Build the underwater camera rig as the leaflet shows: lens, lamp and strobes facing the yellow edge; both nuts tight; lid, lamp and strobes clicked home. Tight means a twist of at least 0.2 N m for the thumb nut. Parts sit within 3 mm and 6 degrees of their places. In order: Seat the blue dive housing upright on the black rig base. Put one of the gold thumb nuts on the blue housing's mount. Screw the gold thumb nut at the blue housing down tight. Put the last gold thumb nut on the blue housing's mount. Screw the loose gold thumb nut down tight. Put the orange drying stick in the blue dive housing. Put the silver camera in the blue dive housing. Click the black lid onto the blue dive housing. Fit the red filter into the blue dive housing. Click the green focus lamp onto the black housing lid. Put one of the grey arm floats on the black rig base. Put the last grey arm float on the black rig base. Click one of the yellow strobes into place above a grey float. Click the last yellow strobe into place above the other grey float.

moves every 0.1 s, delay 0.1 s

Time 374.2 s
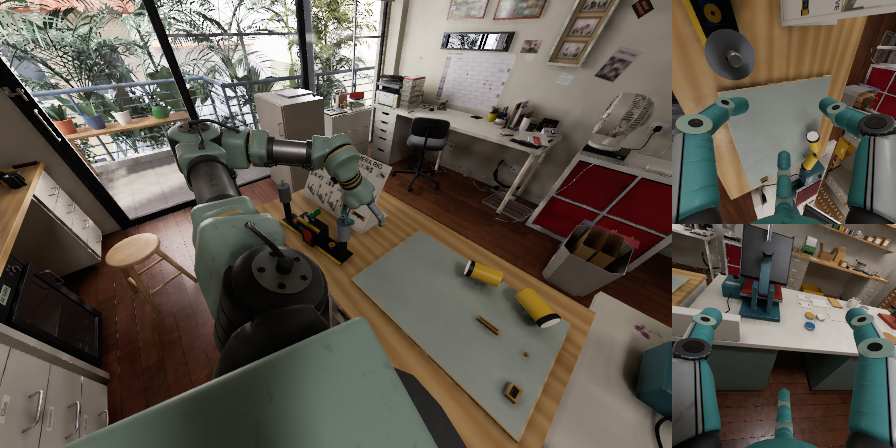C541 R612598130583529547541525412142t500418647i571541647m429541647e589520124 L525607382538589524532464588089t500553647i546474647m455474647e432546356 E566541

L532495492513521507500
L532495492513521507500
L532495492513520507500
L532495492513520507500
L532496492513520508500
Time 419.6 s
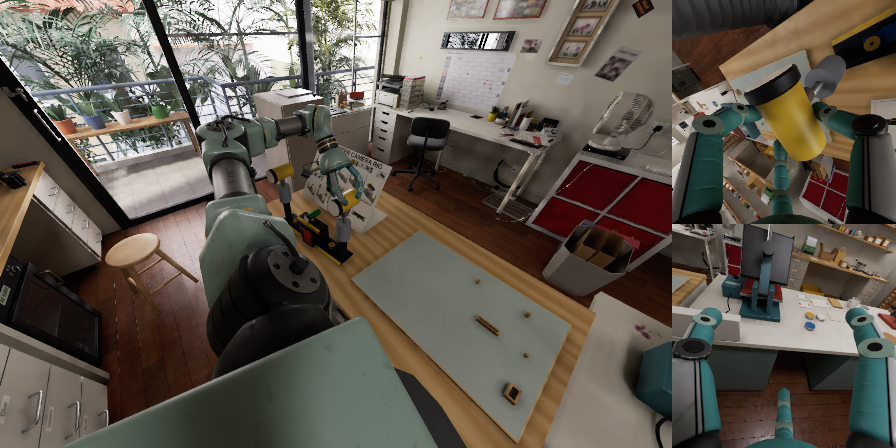C541 R612598130583529547541525412142t500418647i571541647m429541647e589520124 L508598390538581455439559554055t500543647i531483645m478481645e442547362 E566541

L499505499
L499505499
hold
hold
L499500500
L499495499
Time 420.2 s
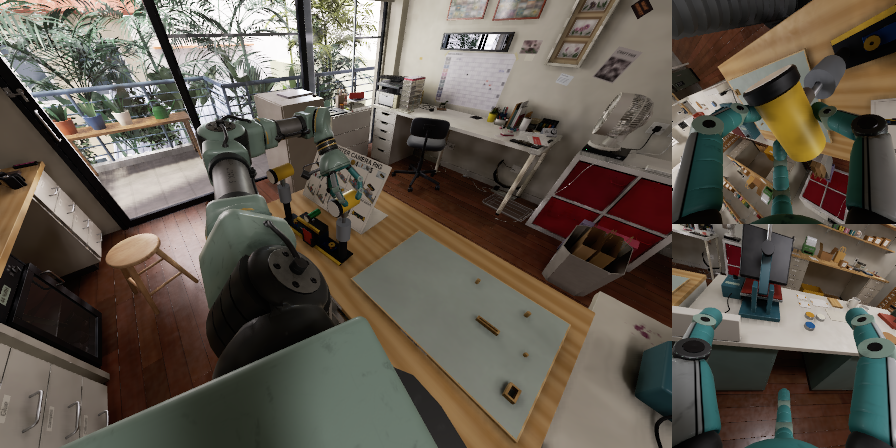C541 R612598130583529547541526412142t500418647i571541647m429541647e589521125 L508599391538581456440558554055t500542646i530482645m478481645e442547363 E566541

L499490499m507525493
L499487499
L498487499
hold
hold
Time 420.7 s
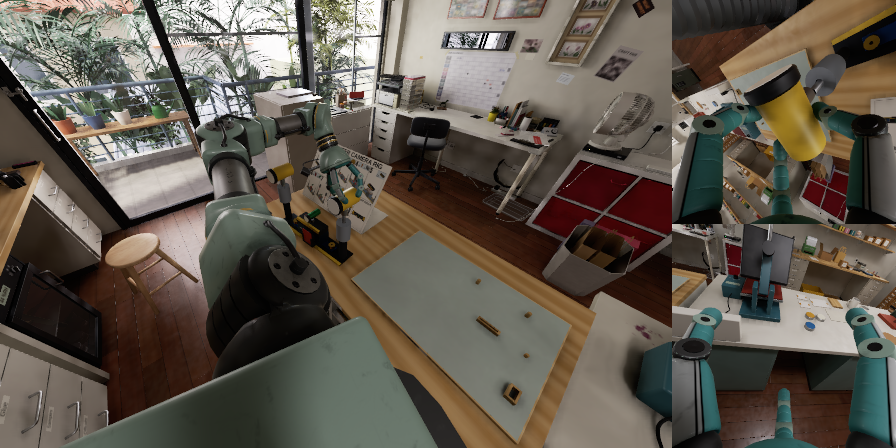C541 R612598130583529547541525412142t500418647i571541647m429541647e589520124 L508596390538581455439558554055t500542647i530483645m478481646e442547362 E566541

hold
hold
hold
L500501500501498500500
L500504501502496500500
L499507501503496500500
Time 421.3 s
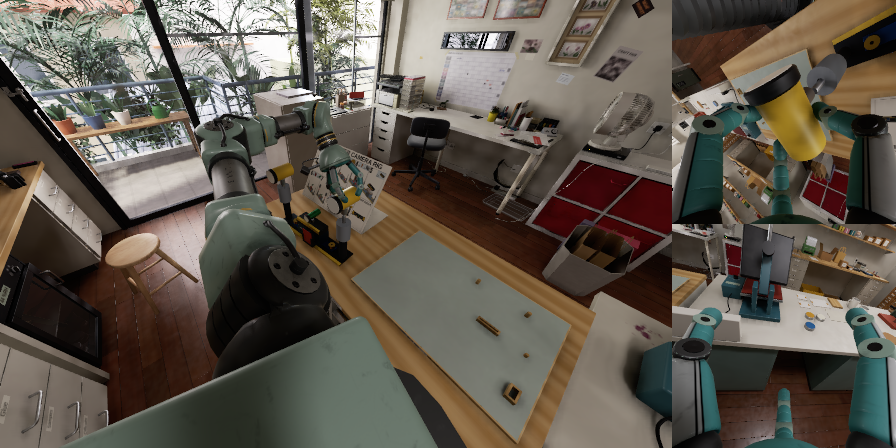C541 R612598130583529547541525412142t500418647i571541647m429541647e589520124 L508596390538581455439558554055t500542647i530483645m478481646e442547362 E566541

L499508501
L498509500
L499509499
L499506499
hold
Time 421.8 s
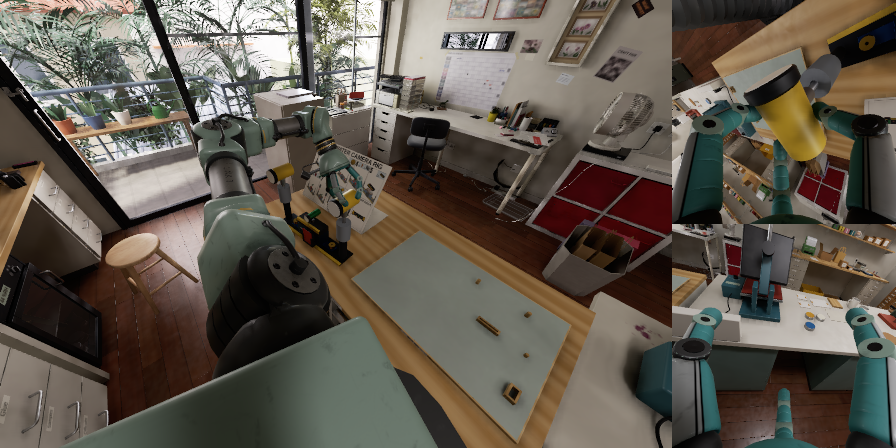C541 R612598130583529547541525412142t500418647i571541647m429541647e589520124 L508600391540582459437557553055t500542647i530483645m478481646e441546361 E566541

hold
hold
L499501498t500457481i491519494m513528488
L499503498t500448471i476526485m527534476
L500506498t500449472i475527483m528535474
L500506498500499499500t500453476m527536474
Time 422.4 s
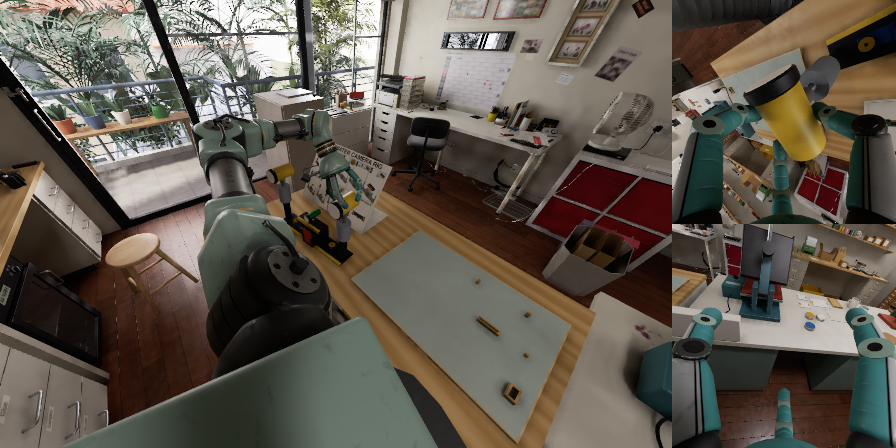C541 R612598130583529547541525412142t500418647i571541647m429541647e590520124 L508601391539582459437557553054t500542646i530483645m478481645e441546361 E566541

L500505498i477527484m525536475
L500504498i478526485m524537475
L501504498
L501506497
L502508497
